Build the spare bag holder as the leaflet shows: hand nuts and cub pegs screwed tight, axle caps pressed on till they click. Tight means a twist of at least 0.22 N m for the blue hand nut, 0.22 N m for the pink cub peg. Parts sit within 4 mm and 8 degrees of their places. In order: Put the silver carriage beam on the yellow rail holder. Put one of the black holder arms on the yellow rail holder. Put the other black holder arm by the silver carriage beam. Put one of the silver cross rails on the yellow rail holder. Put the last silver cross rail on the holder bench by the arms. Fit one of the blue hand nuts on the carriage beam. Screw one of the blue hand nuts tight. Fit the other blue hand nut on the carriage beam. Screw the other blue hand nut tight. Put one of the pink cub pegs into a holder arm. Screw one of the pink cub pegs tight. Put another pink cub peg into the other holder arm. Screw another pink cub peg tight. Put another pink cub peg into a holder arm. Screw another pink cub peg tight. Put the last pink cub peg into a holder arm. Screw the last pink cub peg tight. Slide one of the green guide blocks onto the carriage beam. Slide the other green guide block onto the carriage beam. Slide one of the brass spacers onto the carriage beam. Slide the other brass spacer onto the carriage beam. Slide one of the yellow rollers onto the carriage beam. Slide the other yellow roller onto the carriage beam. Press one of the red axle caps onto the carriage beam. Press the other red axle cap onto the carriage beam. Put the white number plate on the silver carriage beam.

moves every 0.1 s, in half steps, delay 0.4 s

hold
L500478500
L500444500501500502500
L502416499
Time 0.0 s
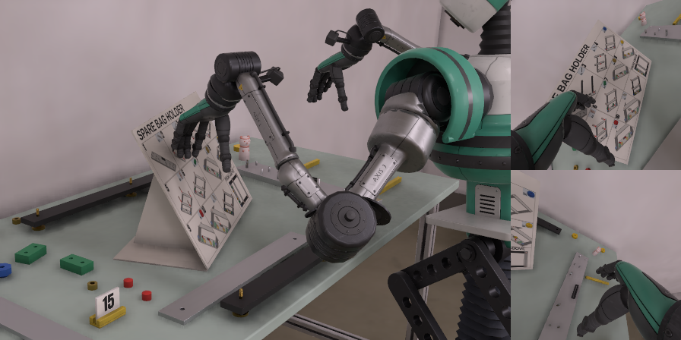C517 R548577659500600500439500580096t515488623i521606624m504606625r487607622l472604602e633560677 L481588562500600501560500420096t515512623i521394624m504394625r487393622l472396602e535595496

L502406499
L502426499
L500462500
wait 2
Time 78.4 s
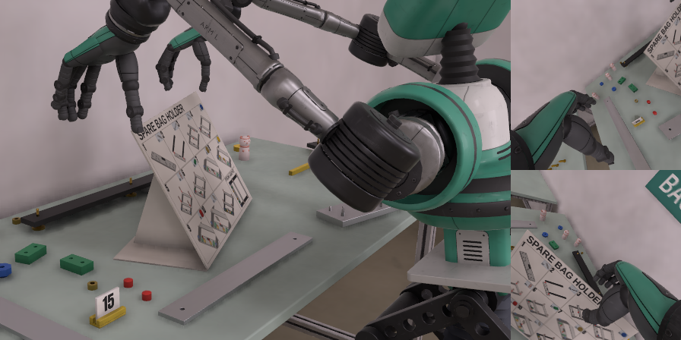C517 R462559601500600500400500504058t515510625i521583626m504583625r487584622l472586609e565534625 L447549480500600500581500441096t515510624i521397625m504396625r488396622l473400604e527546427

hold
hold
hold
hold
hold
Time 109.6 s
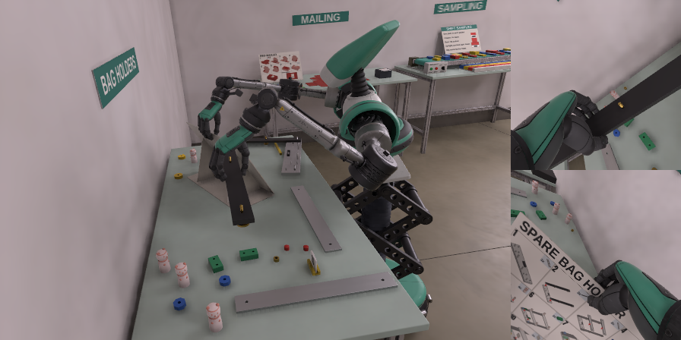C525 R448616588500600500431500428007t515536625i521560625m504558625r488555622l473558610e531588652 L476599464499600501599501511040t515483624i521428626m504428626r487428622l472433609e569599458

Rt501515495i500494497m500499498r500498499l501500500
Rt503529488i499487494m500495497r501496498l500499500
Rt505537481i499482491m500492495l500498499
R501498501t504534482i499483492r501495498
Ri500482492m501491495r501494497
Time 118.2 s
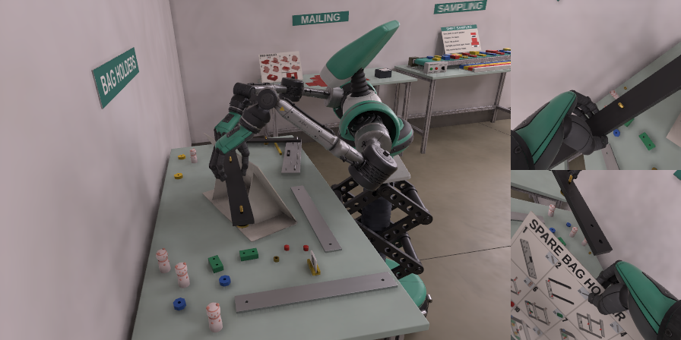C525 R470616541501600500430501429000t516540623i520557625m504552626r488550622l472552609e532583628 L476599464499600501599501511040t515483625i521428626m504428626r488427621l472433609e569599458

R501480501t499485500i501516500m500514500r500517500l500515500e504488499
R503470500t499482501i501519500m500514500r500520500l500518500e507482496
R503460500i501511500m500513500e509476492
R503456500i500503501r500508500l501510500e509476489
R501456501e513472490
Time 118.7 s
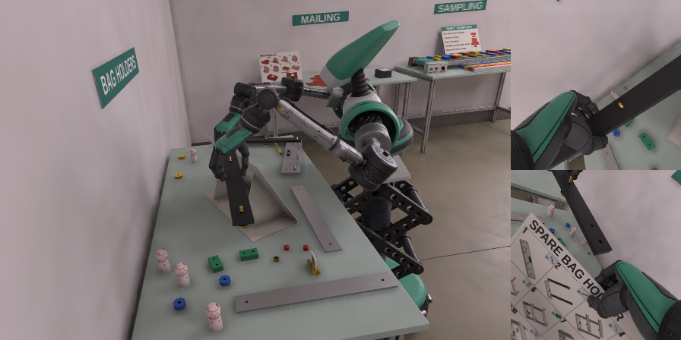C525 R470615541500600500430500429014t516533623i520564625m504560625r488559621l472559609e532583629 L476599464499600501599501511040t515483625i521428626m504428626r488427621l472433609e569599458

R501466501e510476490
R500478503
R501490501
hold
hold
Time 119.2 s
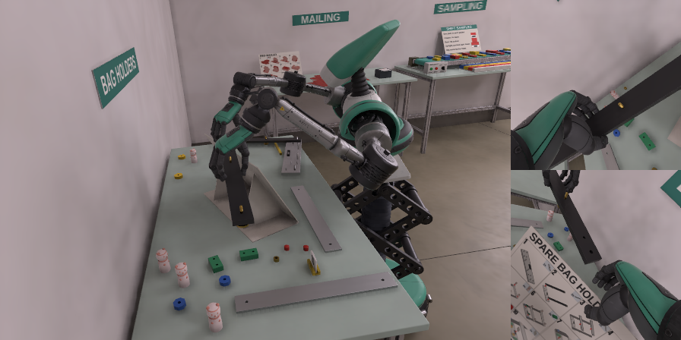C525 R470605541499600500430499429044t515517624i521577626m504576625r488577621l472579609e534576626 L476599464499600501599501511040t515483625i521428626m504428626r488427621l472433609e569599458

R507496521500498500500 L503492523500508500500
R514492545499496499500 L503488548499516501500
R522486579499494499500 L501480581499526501500
R529482600499490499500e505494613 L501476603500532500500
R534478613500490500500 L500474616500536500500e445520521
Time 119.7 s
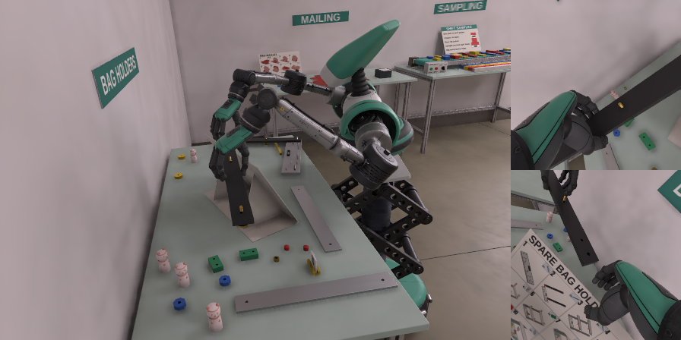C525 R471603542499600500430500429044t515517624i521577626m504576625r488577621l473579609e535575627 L476598465499600501600500509040t515483625i521428626m504428626r488427621l472433609e569599458

R535478615500490500500 L501476615500538500500e439514527
R537478610501490499500 L503482613500538500500e443514528
R537480610501488499500 L503492613501538499500
R535480612500488497500 L501496615500536500500
R534482613500490497500 L500496613500536500500
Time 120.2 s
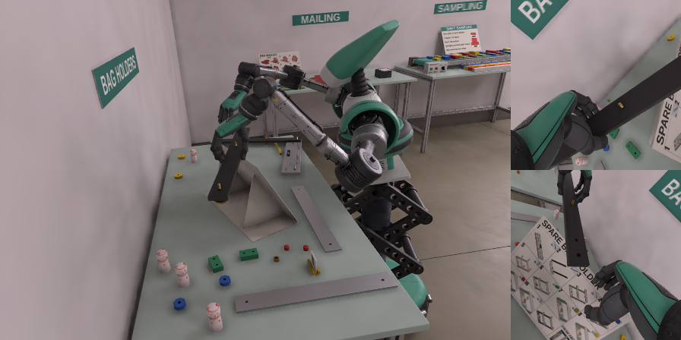C525 R477599566499600499435499424044t515517624i521577626m504576625r488577621l472579609e536574655 L476594490499600500598501481040t515483625i521428626m504428626r488427621l472433609e558603462

R534480613501490499500e545512579 L501496615500538500500
R535480612501492499500 L501498615501538499500
R535480612501494499500 L503496613501536499500
R535486612 L501498612500536500500
R534486613e561516561 L500496613501536501500
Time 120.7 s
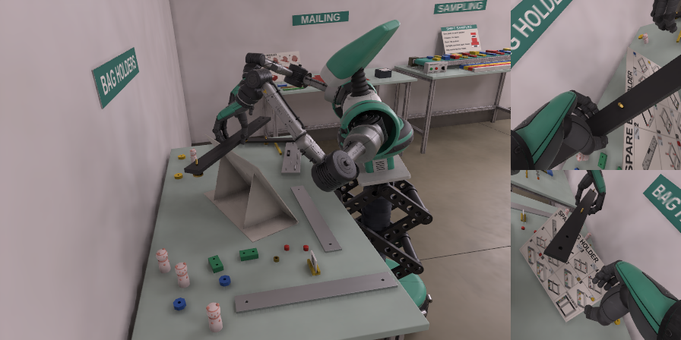C525 R485595591499600499442499419044t515517624i521577626m504576625r488577621l472579609e543578674 L476593515499600500588501453040t515483625i521428626m504428626r488427621l472433609e546606469

R534488613500502497500e564516558 L500496613501538501500
R535488612500506497500e566516552 L501496615500538500500
R535488612500510500500e566514547 L503496613500536500500
R537490613500512500500 L503498613503536500500
R537492613501514499500 L501496612503536500500
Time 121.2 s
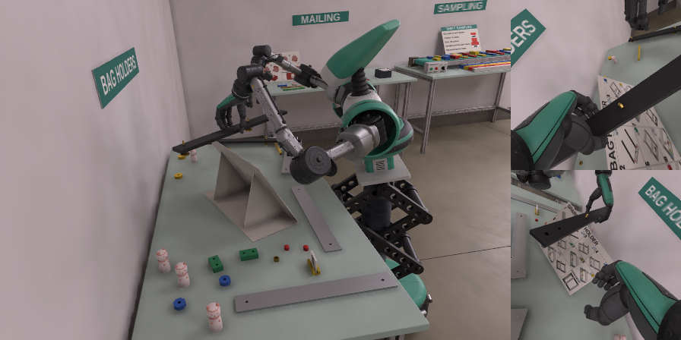C525 R493591619499600499444499417044t515517624i521577626m504576625r488577621l472579609e556582692 L476593544499600501569501427040t515483625i521428626m504428626r488427621l472433609e532607483

R535496612501518499500 L501502612500538500500
R534496610501520499500 L500506613501538501500
R535498612501520499500 L500510613501536501500
R537498610501520499500 L501512612501536501500e484484581
R537498610500520500500 L503516610501536501500e488482582
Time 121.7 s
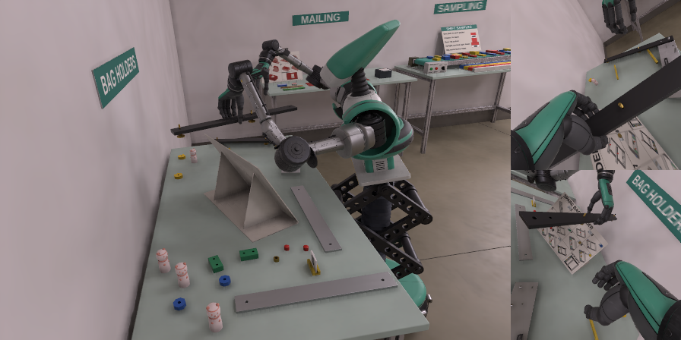C525 R501589648500600499436499423044t515517624i521577626m504576625r488577621l472579609e573586704 L476593573500600502541501409040t515483625i521428626m504428626r488427621l472433609e520605501

R537496610500520500500 L503524610501536501500e496478578
R535496612501520499500 L501538606501534501500e500480571
R534496610501522499500 L501554598501532501500e504494569
R535498609500522500500 L498576581500526500500e506518562
R534496605500520500500 L498588564500520500500e507532547
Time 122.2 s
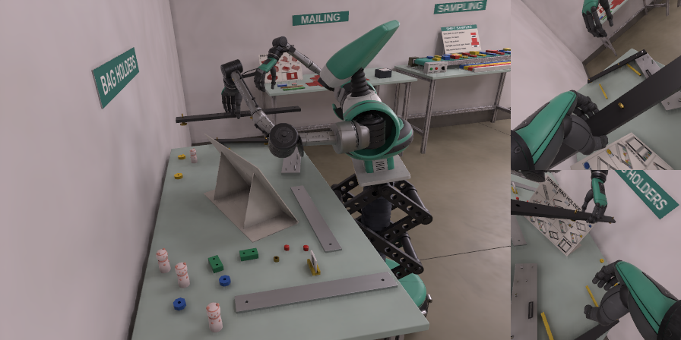C525 R510589679500600499422499437044t515517624i521577626m504576625r488577621l472579609e592592711 L476598605501600502506502400040t515483625i521428626m504428626r488427621l472433609e515600527

R527498583501516499500 L500598542501514501500e504546521
R518496552503510500500 L500602525501510501500e506554506
R510498524 L499608510e504560493
L500610503e507560487
L500610500e509560483
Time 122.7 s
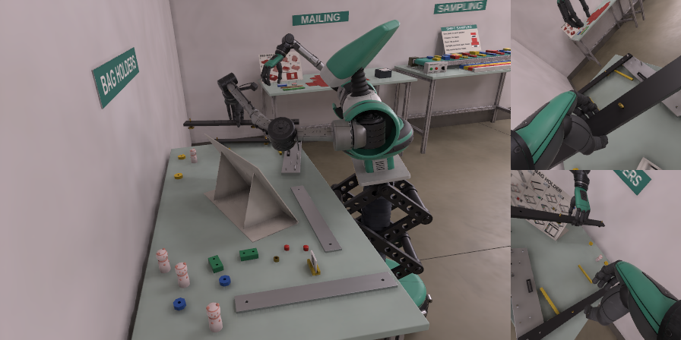C525 R517589705500600498413499451044t515517624i521577626m504576625r488577621l472579609e600594711 L476615624501600502486502401040t515483625i521428626m504428626r488427621l472433609e516602540

L501606499e511554486
L501598499e511550492
L501582499e511538494
L501564499
L501544499
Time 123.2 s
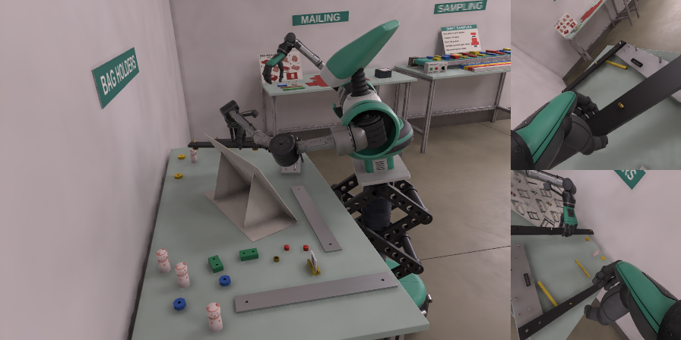C525 R519589710499600499412499453044t515517624i521577626m504576625r488577621l472579609e601594711 L476643627501600503483503401040t515483625i521428626m504428626r488427621l472433609e517616539

L501524499
L500512500
L500502500
L501500501
hold
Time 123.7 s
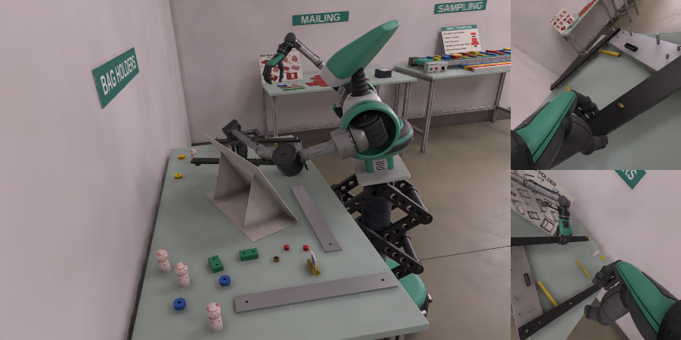C525 R519589710499600499412499453044t515517624i521577626m504576625r488577621l472579609e601594711 L476661627501600503484503401040t515483625i521428626m504428626r488427621l472433609e520626537

hold
L501496499
hold
hold
hold
